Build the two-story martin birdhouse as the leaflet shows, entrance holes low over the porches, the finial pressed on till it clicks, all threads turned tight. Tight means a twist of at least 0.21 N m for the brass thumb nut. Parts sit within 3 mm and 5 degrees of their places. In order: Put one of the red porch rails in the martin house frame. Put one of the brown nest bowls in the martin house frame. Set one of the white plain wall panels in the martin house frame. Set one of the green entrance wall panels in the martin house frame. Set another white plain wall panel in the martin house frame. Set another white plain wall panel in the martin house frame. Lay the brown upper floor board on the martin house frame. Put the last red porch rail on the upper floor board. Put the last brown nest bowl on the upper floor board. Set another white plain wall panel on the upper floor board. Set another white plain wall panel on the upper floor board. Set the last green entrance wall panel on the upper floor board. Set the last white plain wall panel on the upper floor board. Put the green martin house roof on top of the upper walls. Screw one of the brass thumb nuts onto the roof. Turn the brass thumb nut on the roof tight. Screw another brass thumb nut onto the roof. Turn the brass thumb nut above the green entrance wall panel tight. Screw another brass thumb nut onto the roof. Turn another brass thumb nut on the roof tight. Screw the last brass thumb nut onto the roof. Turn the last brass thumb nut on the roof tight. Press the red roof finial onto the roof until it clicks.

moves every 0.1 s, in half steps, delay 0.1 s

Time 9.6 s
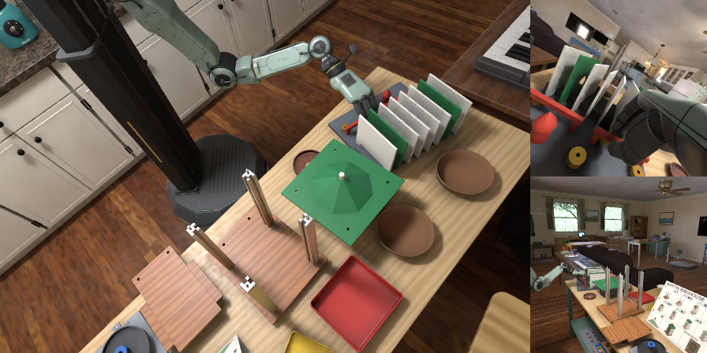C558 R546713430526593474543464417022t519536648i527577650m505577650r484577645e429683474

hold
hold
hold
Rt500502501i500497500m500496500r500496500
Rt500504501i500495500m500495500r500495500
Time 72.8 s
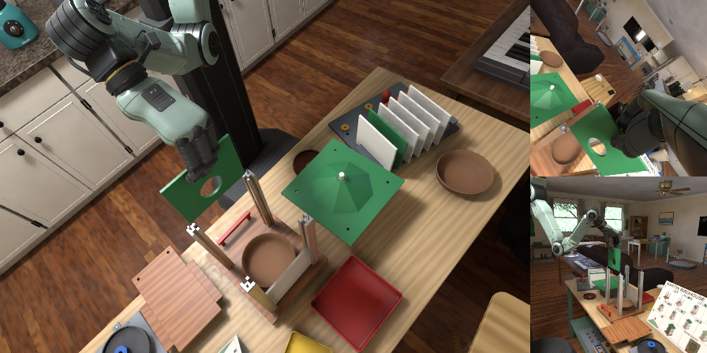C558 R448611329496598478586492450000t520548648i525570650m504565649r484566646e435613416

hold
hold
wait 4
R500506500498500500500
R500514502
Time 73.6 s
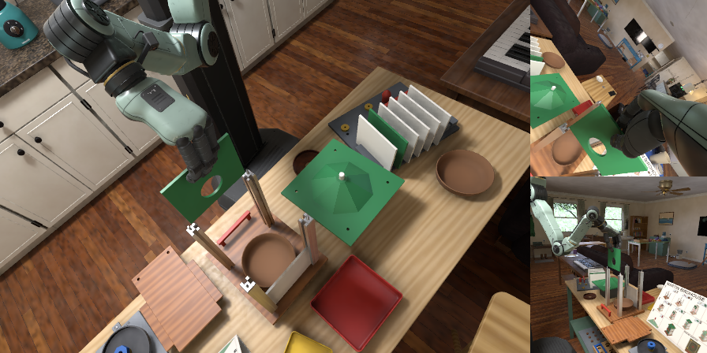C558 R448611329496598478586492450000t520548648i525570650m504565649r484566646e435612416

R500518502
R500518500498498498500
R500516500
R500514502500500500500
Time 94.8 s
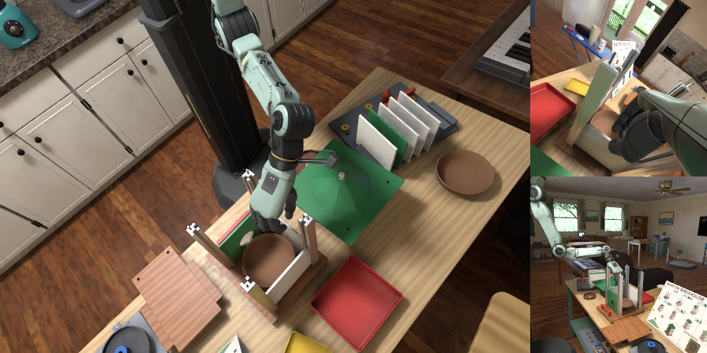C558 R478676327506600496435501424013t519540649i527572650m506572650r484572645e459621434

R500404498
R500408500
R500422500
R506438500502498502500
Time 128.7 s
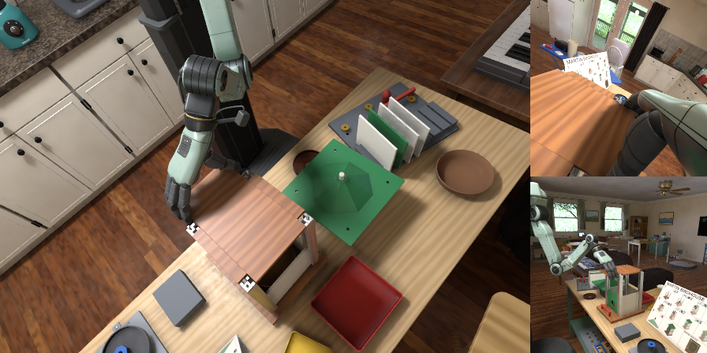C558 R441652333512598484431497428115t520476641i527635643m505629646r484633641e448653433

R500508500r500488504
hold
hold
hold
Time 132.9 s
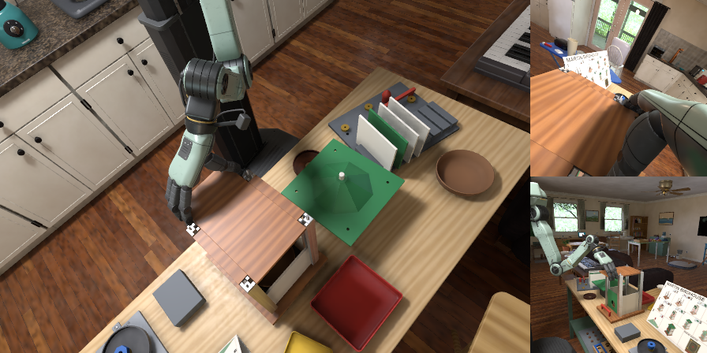C558 R441653333512598485431497428115t520475641i527635643m505629647r484633642e448653433

hold
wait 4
R500508502
R500520502
R500534500t495528506i500476506r501488504
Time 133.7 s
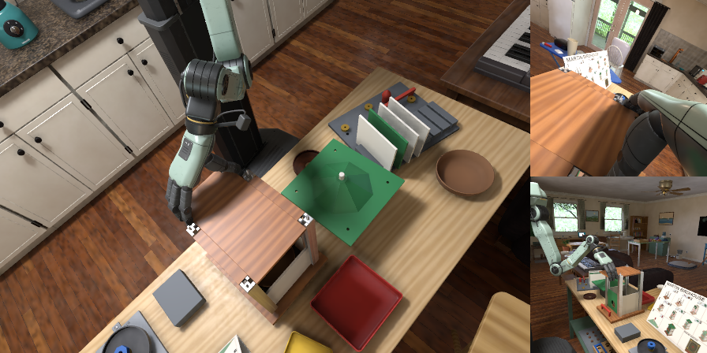C558 R441654333512598485431497428115t520475641i527635643m505629647r484633642e448653434

R500544500
R500548500
R500546500
R500546500
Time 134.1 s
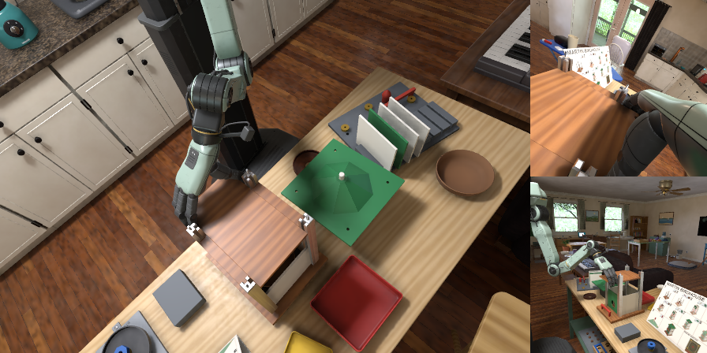C558 R441665333512598485431497428115t520476641i528635643m506629647r484633641e448655440

R502548502
R502548502
R500546500
R500546500
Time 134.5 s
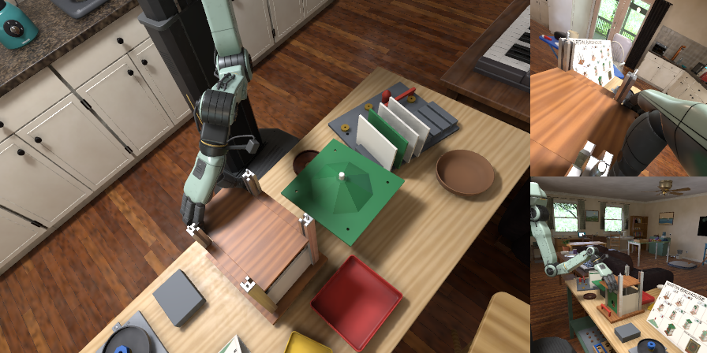C558 R441675333512598485431497428115t520476641i528635643m506629647r484633642e447656445

R500546500
R500540500498498500500
R502534502
R502524500
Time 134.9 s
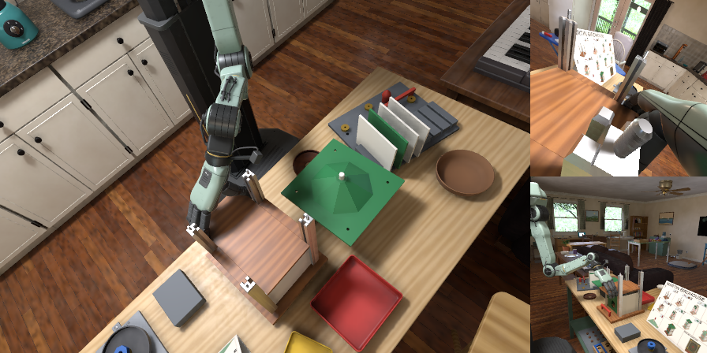C558 R441685333512598485431497427115t520476641i528635643m506629647r484633642e447657449

R500516500500500500500
R500508500
hold
hold
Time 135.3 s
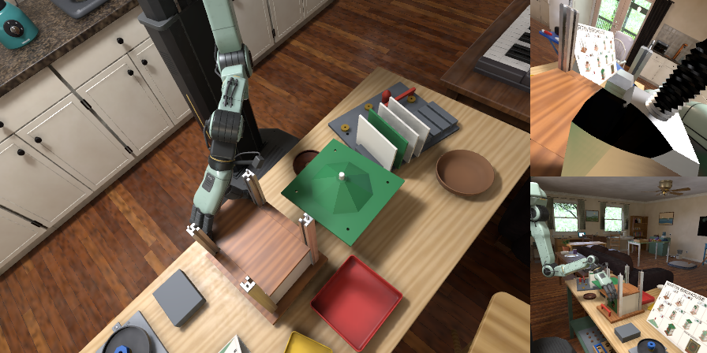C558 R441688333511598485431497427115t520476641i528635643m506629647r484633642e447657449

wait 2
Rt499515505i499488504m501495501r500493502
Rt501500500i500500501m500500501r500500501
Rt500499500i500501500m500501500r500501500
R500500500500500500500t499500499m500500499
Rt498500499i500499499m500500498r500499499
Rt498500499i500499499m500500499r500500499
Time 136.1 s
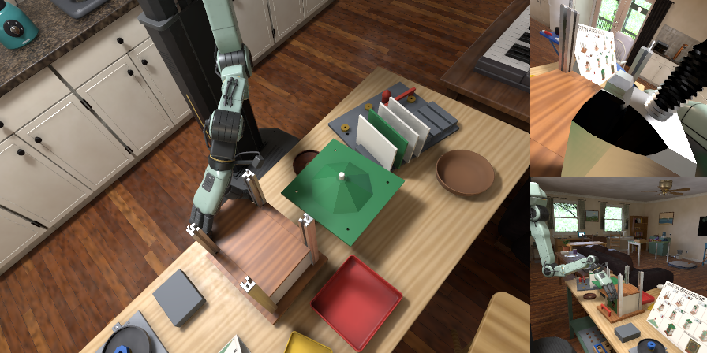C558 R441688333511598485431497427115t522473640i528638642m505632646r484636641e447657449

Rt498496497i500503496m500505496r500504496
Rt497492495i500509492m500510492r500507494
Rt496492495i500510492m500512491r500510491
R500500500t498495496i500505497m500509494r500506495
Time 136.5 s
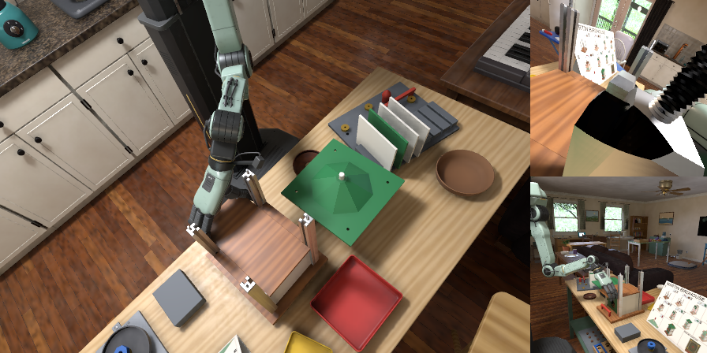C558 R441688333512598485431497427115t519466636i528644636m505639640r484641635e447657449

Ri500500502m500504499r500503499
Rt500501500i499497503r500500501
Rt500503502
Rt501504502
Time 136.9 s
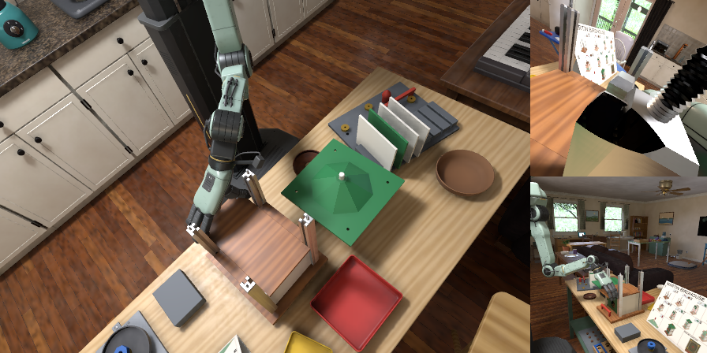C558 R441688333512598485431497427115t518462632i527645636m505645637r484646633e447657449

Rt501504502
R498496500t501504502
R496488502t501505503
R490476508t500503501
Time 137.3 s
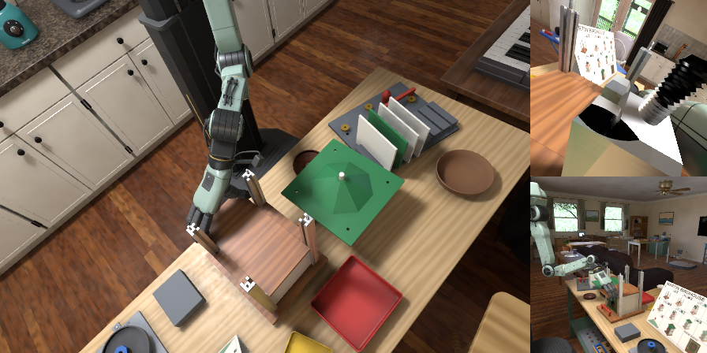C558 R441687333512598485431497427115t519466634i527645636m505645637r484646633e447657449

R479462519t499500500
R467456531t500499501
R460462540t500500502
R462472536t501500501
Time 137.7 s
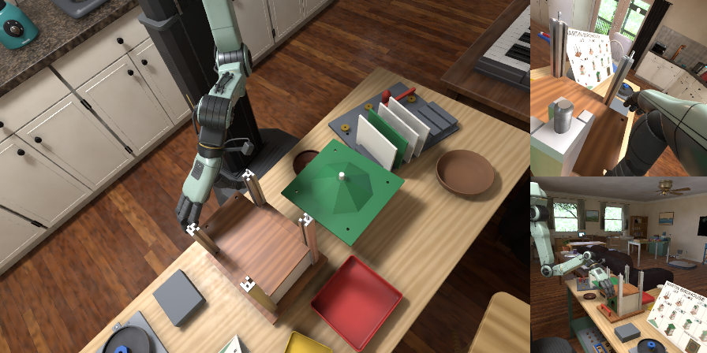C558 R436679338512598485431497427115t519467635i527645636m505645637r484646633e446657451

R473482525t501501500
R487492515
R494496504
R498498500
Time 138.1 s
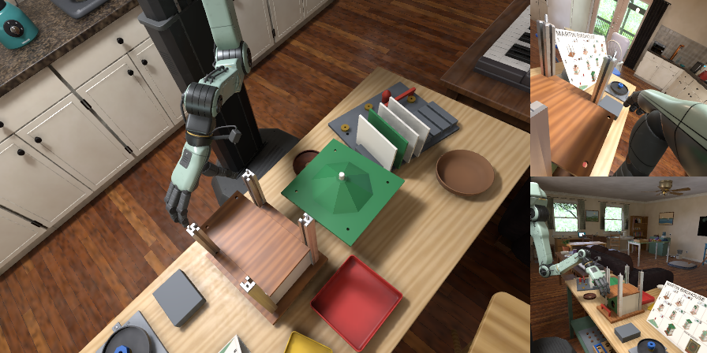C558 R430676343512598485431497427115t518468636i527645636m505645637r484646633e445657455

Rt502499500
hold
R504498500t501503502i500497503m500496503r500496503
R510494500500498500500t500507504i500494505m500493505r500493505
R518486499500494500500t500510506i500491507m500490507r500490507
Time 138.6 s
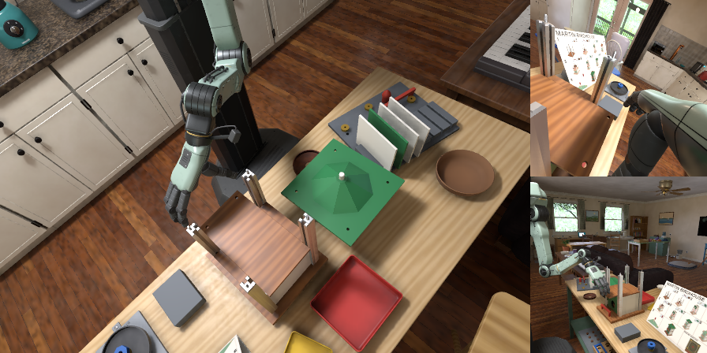C558 R431675343512598485431497427115t519469637i527643637m505643639r484644634e446657455

R530476499502490500500t500509505i500489507m500489507r500489507
R544468498502486500500i500489507m500489507r500489507
R560460497502482500500t500503502i500489507m500489506r500489506
R574454497504478500500t500504502i500489505m500489503r500489503
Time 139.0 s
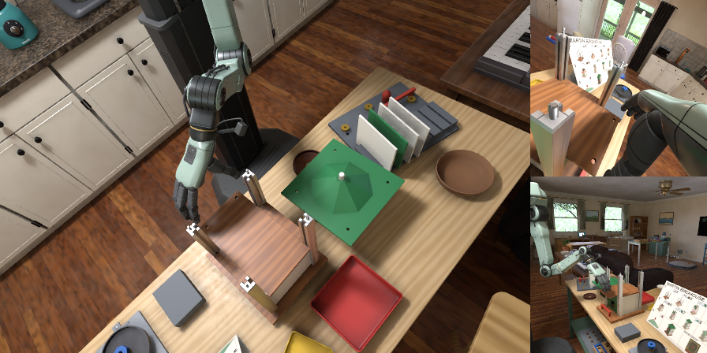C558 R439669343512598487438497422115t519479643i527631646m505630648r484630643e446657451

R584450496504476500500t500506504i500488503m500489501r500489501
R590452496504474500500t500508504i500489501m500489500r500489500
R594456496506474500500t500509504i501493499m500489500r500490500
R596464496506476502500t500511502m500489500r500489500
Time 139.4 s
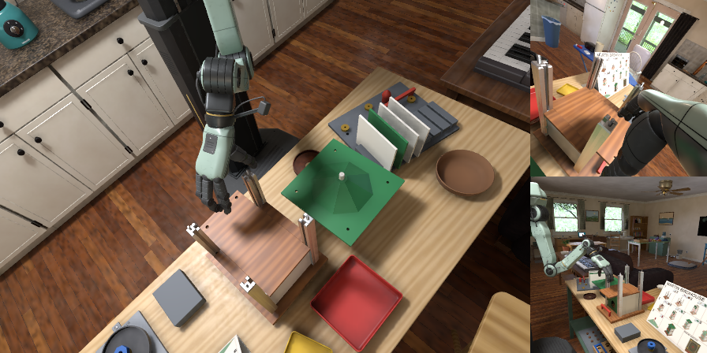C558 R455660343513599491451499413113t519485647i527616652m505617650r484618645e449656445

R600472498506478502500t500511501i500496499m500489500r500489500
R602478501508478502500t500510500i500493499m500489500r500489500
R602482507506478504500t500507499i500490500m500489500r500489500
R603488513506480504500t500506499i500489500m500489500r500489500
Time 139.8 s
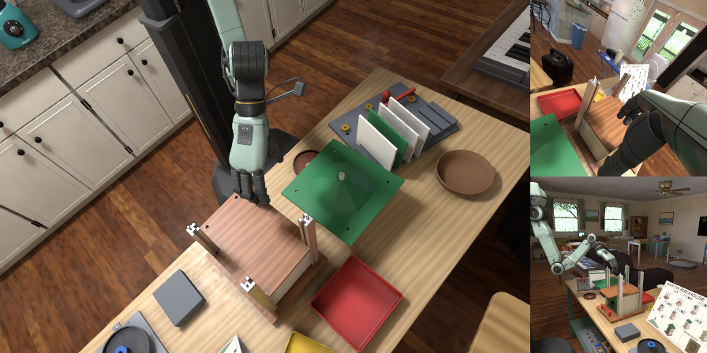C558 R477654343512599498467502406088t519499650i527608650m505603650r484604645e456653436

R603494517506482502500t500508500i500489500m500489500r500489500
R601498524504484502500t500510500i500489500m500489500r500489500
R599502528504484504500t500511500i500489500m500489500r500489500
R598506534504484504500t500511500i500489500m500489500r500489500
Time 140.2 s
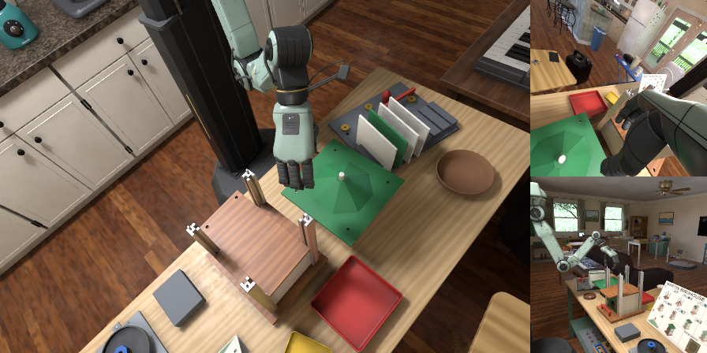C558 R499652347509600503480505402065t519508649i527594650m505589650r484590645e465651432

R596506538502484502500t500511500i500489500m500495500r500494500
R592508542502484502500t500511500i500489500m500495500r500496500
R590510548502484502500t500511500i500495500m500497500r500497500
R588514552500484502500t500512500i500496500
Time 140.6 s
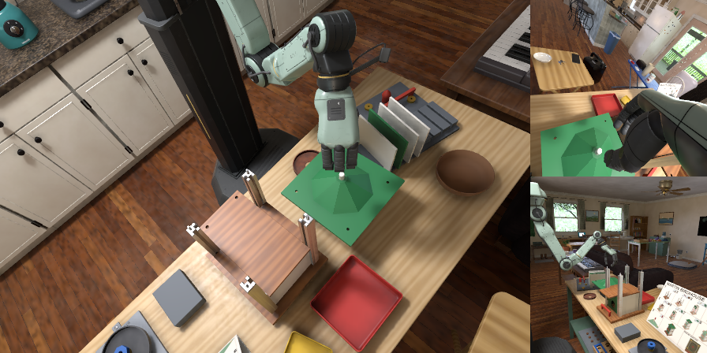C558 R523654357504600506494506400037t519523649i527579650m505579650r484580645e475649435

R585516556500484502500t500508500i500499500m499500500
R583516560500484502500t501509498i500493499m500497499
R579518563498486500500t500501500i500499500m500499500
R575520567498486498500t500503500
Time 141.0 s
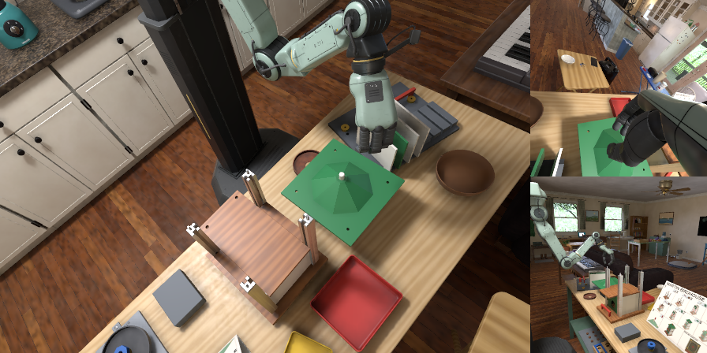C558 R541657370501600506505506400022t520534648i527574650m505576649r484578645e480649440

R573522569498484500500t501511497i500496498m500498499
R569522571496484500500t500502500i500501500m500501500
R565524575496484498500
R562526579496486496500
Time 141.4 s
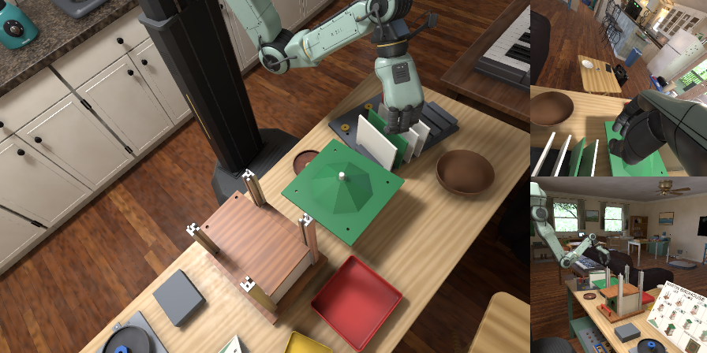C558 R557662385500600503517503401016t520540647i527574649m505576649r484578645e483649448

R558528582496486496500
R552532584498484496500i500501500
R548534582498484496500
R542538584498486496500
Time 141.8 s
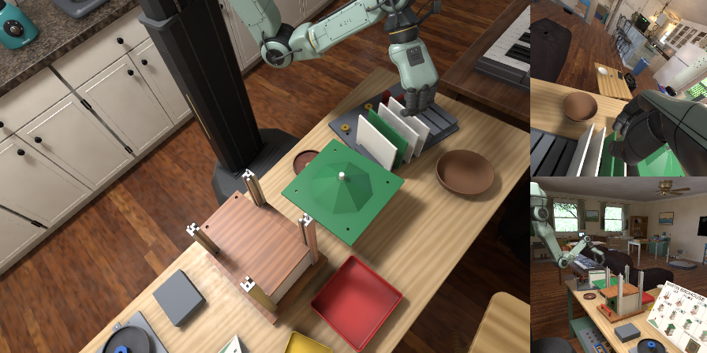C558 R570669403502600500528499404021t520536648i527576650m505577650r484578645e482651455

R536542586498486496500
R532544587498488494500
R526546587498488494500
R518552585500488494500
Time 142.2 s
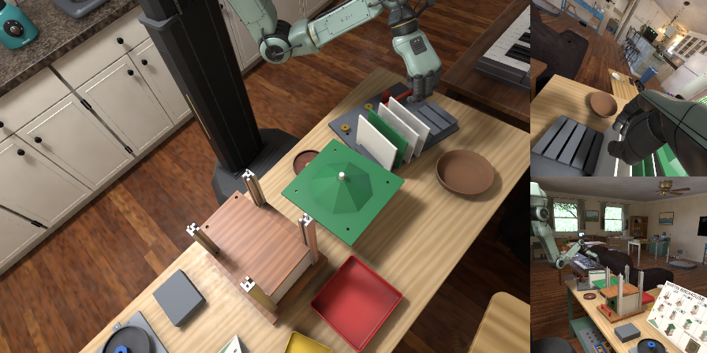C558 R577677420504600498536496407022t520536648i527577650m505577650r484578645e480652461

R514556583500488492500
R508558580502490494500
R503556574502490494500
R501550564502492494500
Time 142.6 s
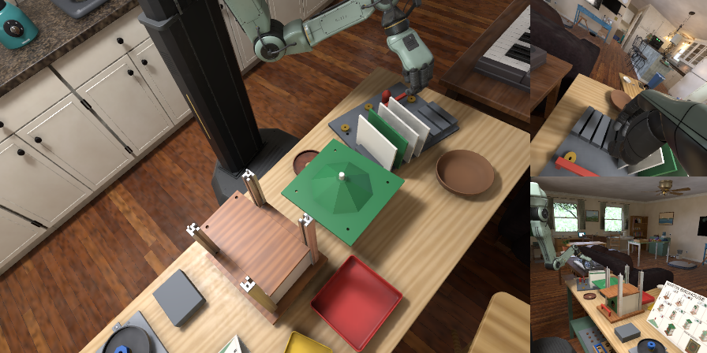C558 R580690441509600497544494411022t520536648i527577650m505577650r484578645e473655467

R498542552502494496500
R498530536502496496500
R499520522
R499510512502498498500
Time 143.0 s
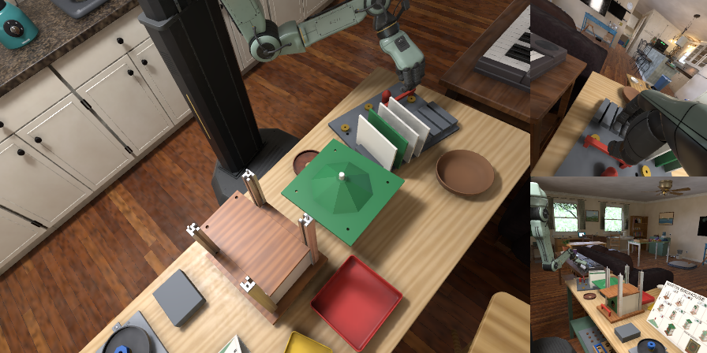C558 R580699451513599498548492412022t520536648i527577650m505577650r484578645e469655468

hold
hold
R500500500
hold
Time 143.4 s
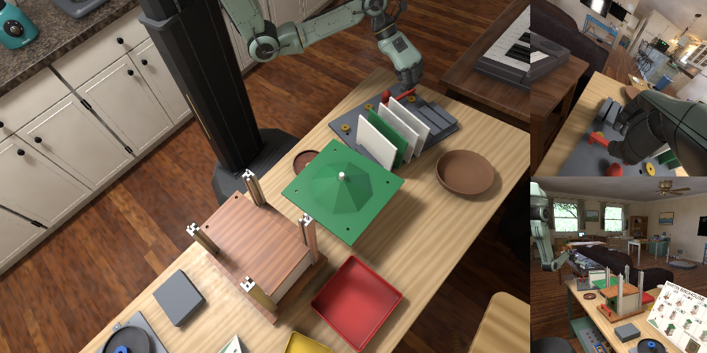C558 R580700452513599499548493413022t520536648i527577650m505577650r484578645e469655468

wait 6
R502508496
R504520494
R504534492
R506544490498500500500
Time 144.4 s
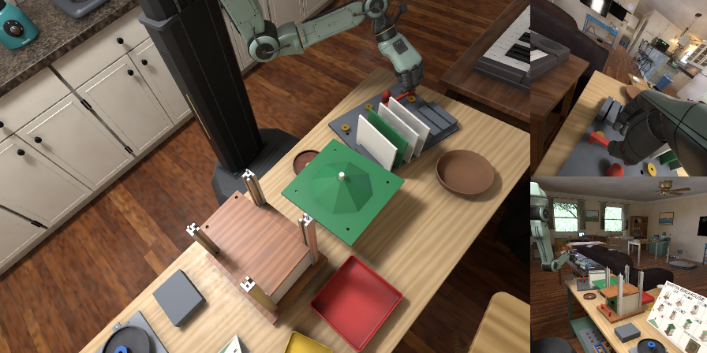C558 R581703451513599499548493413022t520536648i527577650m505577650r484578645e469655468

R504546492
R502540496
R500530500
R500522500
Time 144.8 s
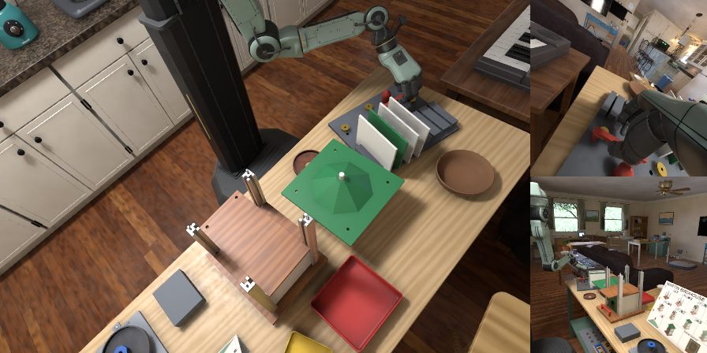C558 R581712450513599498548492413022t520536648i527577650m505577650r484578645e470655468

R500512500
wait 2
Rt500501500i500499500m500499500r499499500
Rt500504500i500496500m500496500r499496500
hold
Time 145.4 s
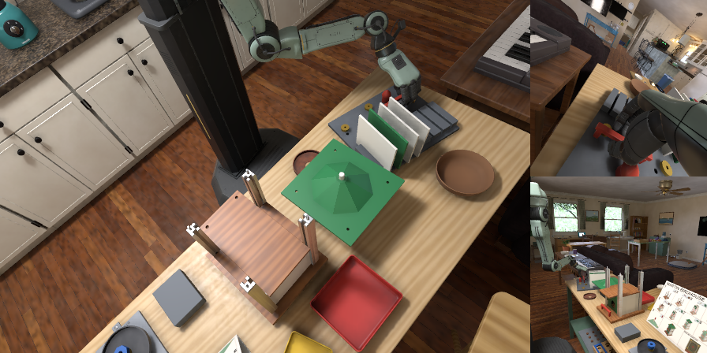C558 R581715450513599498548492413021t520536648i527576650m505576650r484577645e470655468

Rt500504500i500496500m500495500r500496500
Rt500504500i500496500m500495500r500496500
Ri500496500m500495500r500496500
Rt500504500i500495500m500495500r500496500
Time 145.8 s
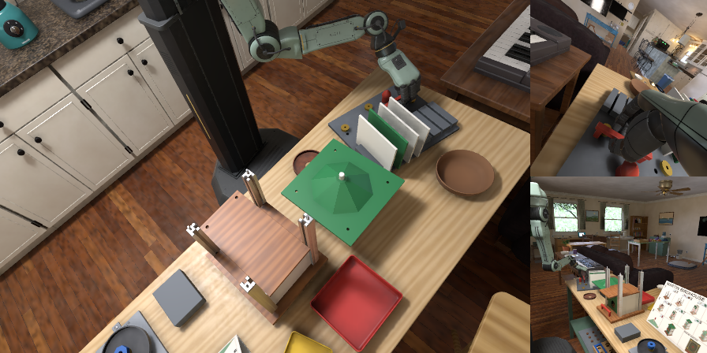C558 R581714450513599498548492413011t520541649i527571650m505571650r483572645e470655468

Rt500499500i500495500m500501500r500495500
Rt500503499i500499499m500499499r500494500
Rt500508498i500498499m500498499r501499500
Rt501514496i500497498m500497499r501499500
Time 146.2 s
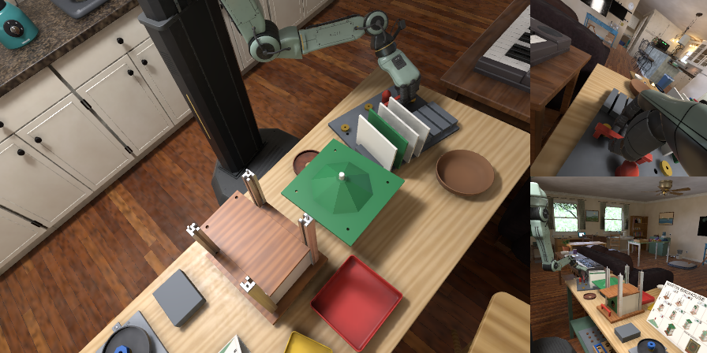C558 R581714450513599498548492413010t520539649i527568650m505570650r483568646e470655468

Ri500496498m500497499r501498499
Rt501513496i500494498m500496498
hold
Rt501512497
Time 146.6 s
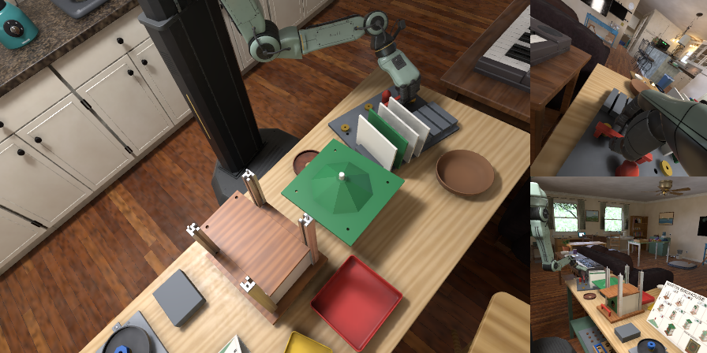C558 R581715450513599498548492413008t520542649i528569649m505569650r484569646e470655468

hold
hold
R500490500
R500478500
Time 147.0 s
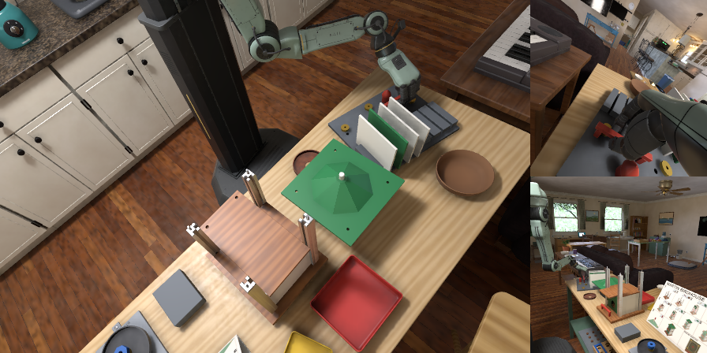C558 R581714450513599498548492413008t520542649i528569650m505569650r484568646e470655468

R500470498
R498464496500500502500
R492452490500500504500
R485436481498502506500
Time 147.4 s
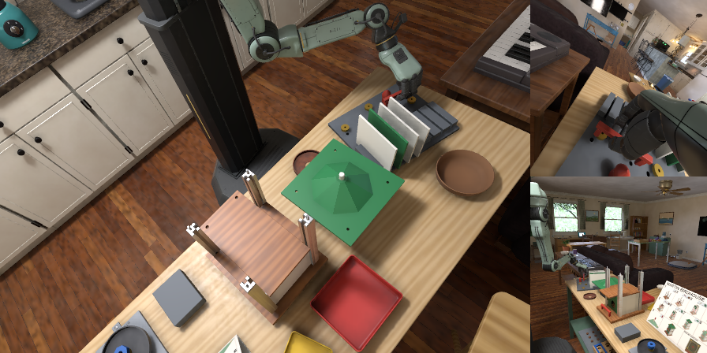C558 R581705449512599498549493413007t520542649i528569650m505568649r484567646e469655468

R477418467498502510500
R470404455497502512500
R466398445497504512500
R463398440497504512500
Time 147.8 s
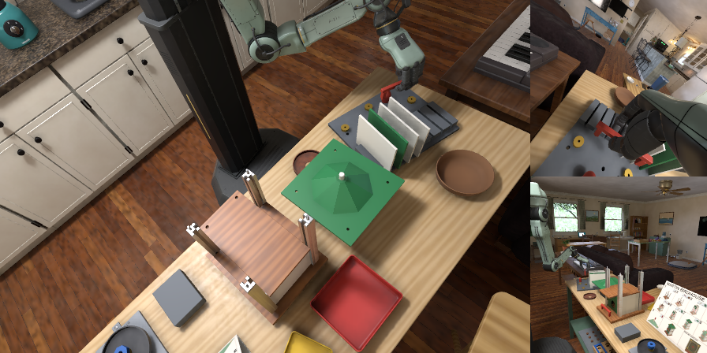C558 R574685439505600496547494412007t521542649i528569650m505568649r484567645e471655466

R461402434497502512500
R457410426496500510500
R454416418496500508500
R452422412496500506500
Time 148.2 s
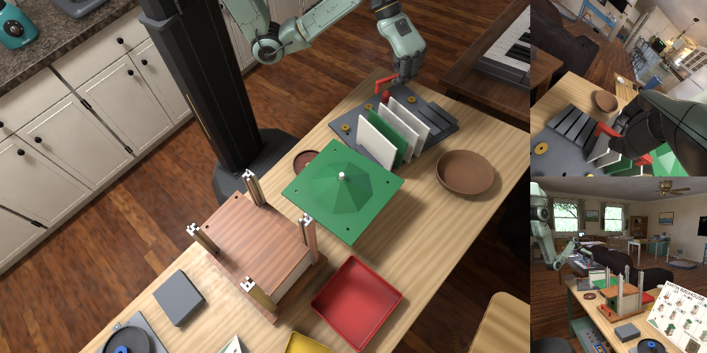C558 R564665423499600494547495412007t521542649i528569650m505568649r484567645e475654462

R448430408496500504500
R444438406496498502500
R440442405494496500500
R436448405
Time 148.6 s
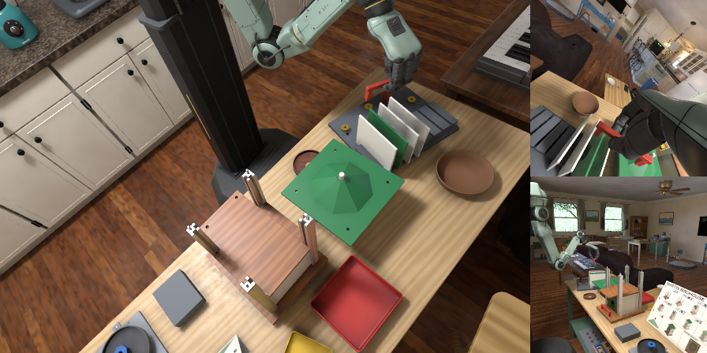C558 R552651403498600491549494413007t521542649i528569650m505568649r484567645e475653455

R430452407496496498500t499512496m501497499
R424456409494496496500
R418458414494496496500
R416462418496496496500
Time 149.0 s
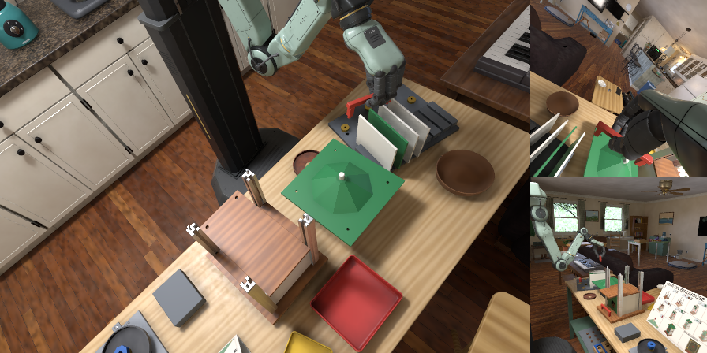C558 R536641382501599488552490415007t520542649i528569650m506568649r484567646e472653446

R415466424496496496500
R413468430496496496500
R409472438494496496500
R408476446496498496500
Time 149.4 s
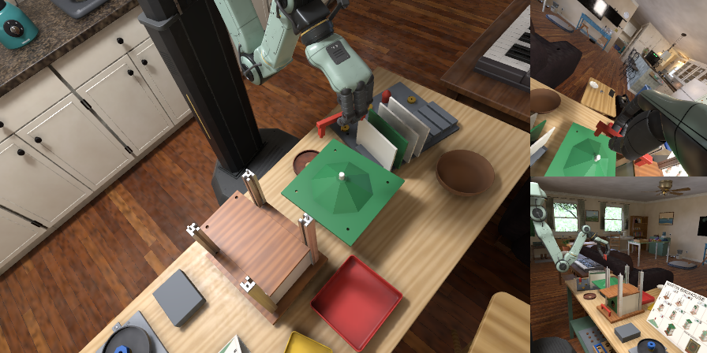C558 R517634366505599485554485417007t520542649i528569650m506568649r484567646e466652437

R406478452496498496500
R404480458496498496500
R402486464496498496500
R399490470498498496500
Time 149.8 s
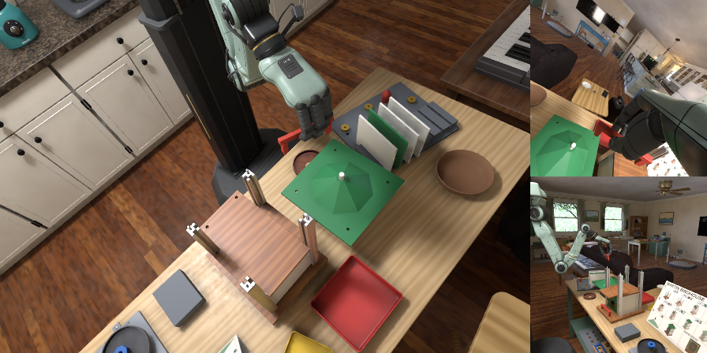C558 R496629357509598483555481419007t520542649i528569650m506568649r484567646e456652432

R397494477498498496500
R397500483500500496500
R397506487500500496500
R395516489502498496500
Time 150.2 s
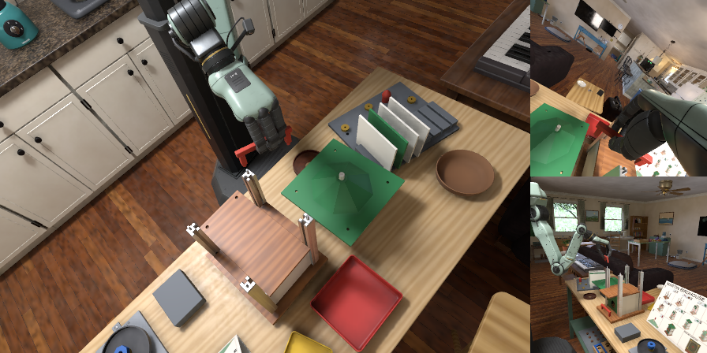C558 R473629352513597482556478420007t520542649i528569650m506568649r484567646e445652431

R391532491506496496500
R393550489508492496500
R405570484512488499500
R423588477514486503500
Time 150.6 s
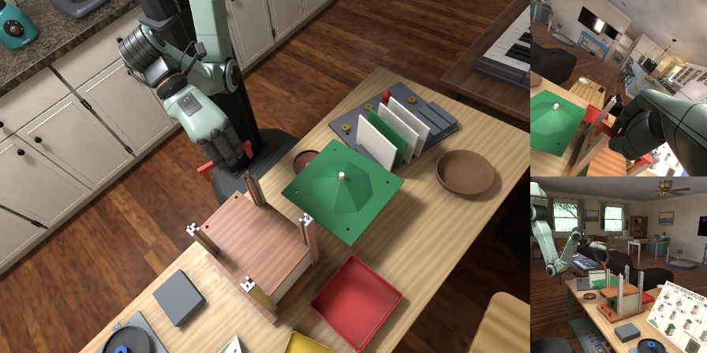C558 R450640350517598489560480423007t520542649i528569650m506568649r484567646e436652433

R447600468516482507500
R464602464516478509500
R478590465513480511500
R489570470508484510500
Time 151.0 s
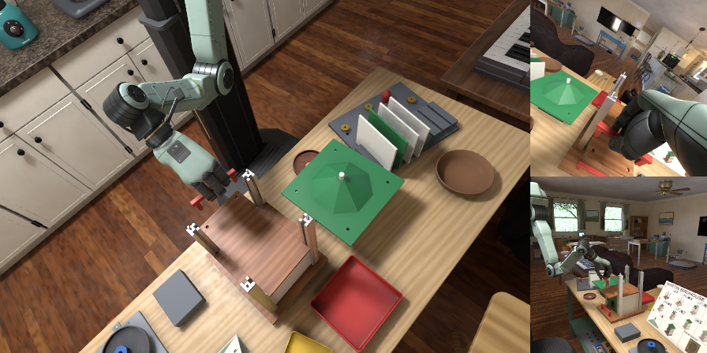C558 R441662343513599503572492431007t520542649i528569650m506568649r484567646e433650429

R497546480504490508500
R500526490502494506500
hold
hold
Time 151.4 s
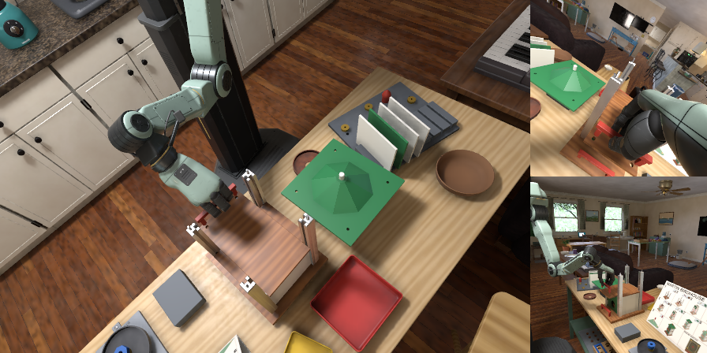C558 R440669341509599507576497435007t520542649i528569650m506568649r484567646e433649427

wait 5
R500500500
hold
hold
R500506500
R500512500
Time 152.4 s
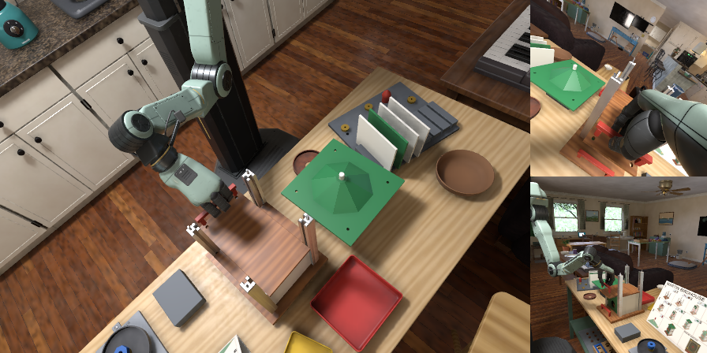C558 R440669341509599506576497435007t520542649i528569650m506568649r484567646e433649427

R498516500498498498500
R498516502
R500514502
R500514500
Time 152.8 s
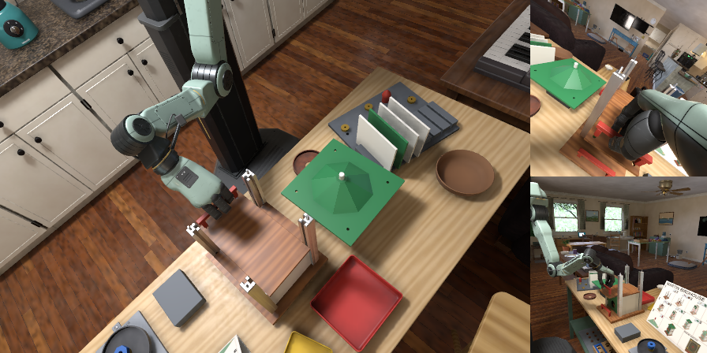C558 R440672341510599506576496436007t520542649i528569650m506568649r484567646e433650428

R500512500
R500510500
hold
hold
